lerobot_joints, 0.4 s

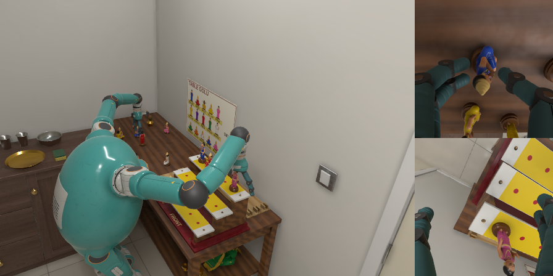R joints 104 101 -63 101 111 -108 -93, 402 -418 1139, 1 0 -100, -53 85 -1, 126, tips 0 -75 145, 12 75 146, -12 74 146. L joints 88 91 -105 44 -55 74 -129, 416 712 905, 0 0 -100, -8 -100 0, 36, tips 0 27 146, 12 -26 147, -12 -26 147. Torso joints 454. Base. Camera -300 -1257 1907, 49 74 -45, 85 -53 5
{"right_j1.pos": 104.3, "right_j2.pos": 100.5, "right_j3.pos": -63.0, "right_j4.pos": 100.8, "right_j5.pos": 111.0, "right_j6.pos": -108.0, "right_j7.pos": -92.6, "right_grip.pos": 100, "right_thumb_x.pos": 0.0, "right_thumb_y.pos": -75.2, "right_thumb_z.pos": 145.3, "right_index_x.pos": 11.5, "right_index_y.pos": 74.6, "right_index_z.pos": 146.4, "right_middle_x.pos": -11.5, "right_middle_y.pos": 74.3, "right_middle_z.pos": 146.5, "left_j1.pos": 87.7, "left_j2.pos": 90.8, "left_j3.pos": -104.6, "left_j4.pos": 44.1, "left_j5.pos": -54.9, "left_j6.pos": 73.8, "left_j7.pos": -128.6, "left_grip.pos": 28, "left_thumb_x.pos": 0.0, "left_thumb_y.pos": 27.1, "left_thumb_z.pos": 145.9, "left_index_x.pos": 11.5, "left_index_y.pos": -25.6, "left_index_z.pos": 146.7, "left_middle_x.pos": -11.5, "left_middle_y.pos": -26.0, "left_middle_z.pos": 147.1, "t1.pos": 453.7, "forward.pos": 0.0, "left.pos": 0.0, "turn_left.pos": 0.0}

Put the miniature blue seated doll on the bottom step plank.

{"right_j1.pos": 104.3, "right_j2.pos": 100.5, "right_j3.pos": -63.0, "right_j4.pos": 100.8, "right_j5.pos": 111.0, "right_j6.pos": -108.0, "right_j7.pos": -92.6, "right_grip.pos": 100, "right_thumb_x.pos": 0.0, "right_thumb_y.pos": -75.9, "right_thumb_z.pos": 144.8, "right_index_x.pos": 11.5, "right_index_y.pos": 74.5, "right_index_z.pos": 146.5, "right_middle_x.pos": -11.5, "right_middle_y.pos": 74.2, "right_middle_z.pos": 146.5, "left_j1.pos": 87.7, "left_j2.pos": 90.9, "left_j3.pos": -104.6, "left_j4.pos": 44.2, "left_j5.pos": -55.0, "left_j6.pos": 73.8, "left_j7.pos": -128.6, "left_grip.pos": 19, "left_thumb_x.pos": 0.0, "left_thumb_y.pos": 21.1, "left_thumb_z.pos": 145.9, "left_index_x.pos": 11.5, "left_index_y.pos": -20.6, "left_index_z.pos": 146.7, "left_middle_x.pos": -11.5, "left_middle_y.pos": -20.0, "left_middle_z.pos": 147.1, "t1.pos": 453.7, "forward.pos": 0.0, "left.pos": -0.1, "turn_left.pos": 0.0}
